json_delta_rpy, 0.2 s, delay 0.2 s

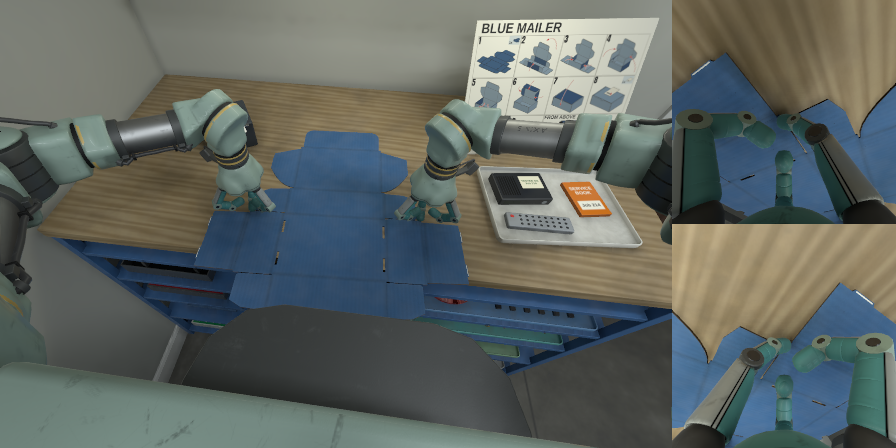R 525 -128 875, 1 0 -100, -100 -6 -1, 10, tips 0 1 147, 17 9 108, -17 10 108. L 503 257 875, 2 0 -100, 100 6 2, 10, tips 0 -1 146, 16 -9 109, -17 -10 108. Base. Head 7 55. Camera 97 10 1430, 57 7 -82, 13 -99 0

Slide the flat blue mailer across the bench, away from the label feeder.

{"right": {"position": {"x": -5.5, "y": 3.3, "z": 9.8}, "rotation": {"roll": 0.9, "pitch": 0.4, "yaw": -1.5}}, "left": {"position": {"x": 0.0, "y": 0.1, "z": 7.3}, "rotation": {"roll": -0.6, "pitch": 0.7, "yaw": 3.5}, "thumb": {"thumb_x": 0.0, "thumb_y": 0.4, "thumb_z": 1.2}}}
